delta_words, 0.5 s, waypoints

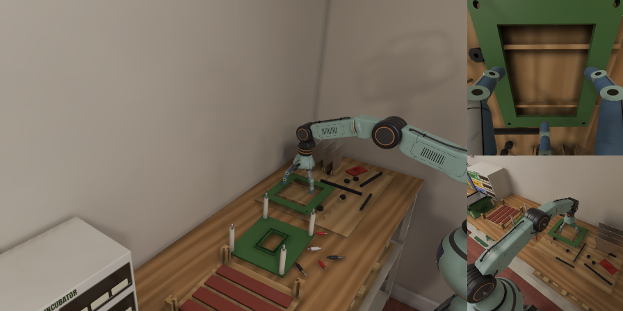R 325 849 1475, 0 100 0, -39 0 92, 138, tips 0 -77 147, 66 38 147, -67 38 147. Base. Camera 1739, 1 44 90, 100 -2 0

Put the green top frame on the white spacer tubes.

R right 2 down 25 away 6 ccw 1 open 1i500500500m500500500 B500500500
